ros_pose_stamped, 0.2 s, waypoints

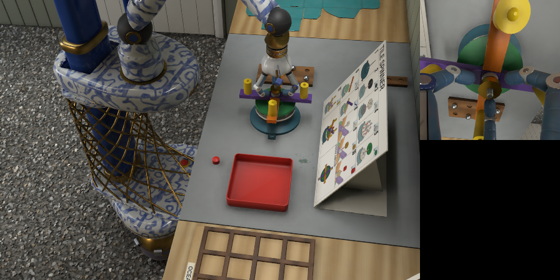R 529 27 112, 0 0 -100, -100 5 0, 47, tips 0 -31 133, 27 16 133, -27 15 133. Base. Camera 983 -1106 1228, -36 58 -73, 89 46 -7
pose: {position: {x: 0.5286, y: 0.0271, z: 0.1117}, orientation: {x: 0.689, y: -0.725, z: 0.000, w: 0.002}}
gripper: {position: 0.0466}
thumb: {thumb_x: 0.0000, thumb_y: -0.0314, thumb_z: 0.1326}
index: {index_x: 0.0271, index_y: 0.0156, index_z: 0.1325}
middle: {middle_x: -0.0272, middle_y: 0.0154, middle_z: 0.1328}
base: {forward: 0.0000, left: 0.0000, turn_left: 0.000}

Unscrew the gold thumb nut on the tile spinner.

pose: {position: {x: 0.5284, y: 0.0263, z: 0.1115}, orientation: {x: 0.692, y: -0.722, z: 0.000, w: 0.003}}
gripper: {position: 0.0376}
thumb: {thumb_x: 0.0000, thumb_y: -0.0274, thumb_z: 0.1326}
index: {index_x: 0.0231, index_y: 0.0136, index_z: 0.1325}
middle: {middle_x: -0.0222, middle_y: 0.0134, middle_z: 0.1328}
